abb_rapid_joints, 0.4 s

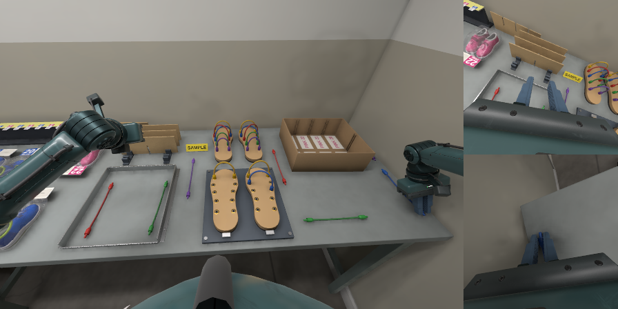R joints 78 59 -113 46 85 -80 -4, 393 -647 19, -37 -32 -87, 1 94 -35, 12. L joints 49 47 -44 112 26 -82 -125, 581 269 213, 76 12 -63, 17 -98 2, 30. Torso joints 443. Base. Camera 113 -4 539, 75 -5 -66, -7 -100 0
T_ROB_R: MoveAbsJ [78.1,59.2,-113.1,46.1,85.5,-79.7,-4.1], vmax, fine, tool0;
T_ROB_R: g_MoveTo 12.2;
T_ROB_L: MoveAbsJ [48.6,46.8,-43.6,112.0,26.5,-82.0,-125.1], vmax, fine, tool0;
T_ROB_L: g_MoveTo 29.6;
Set_torso [442.8];
Set_base [0.0,0.0,0.0];

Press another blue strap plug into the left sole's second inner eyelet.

T_ROB_R: MoveAbsJ [78.6,60.1,-113.3,47.6,84.8,-80.0,-3.3], vmax, fine, tool0;
T_ROB_R: g_MoveTo 0.0;
T_ROB_L: MoveAbsJ [48.8,46.6,-43.6,112.0,26.4,-82.2,-125.2], vmax, fine, tool0;
Set_base [-0.1,0.0,0.0];
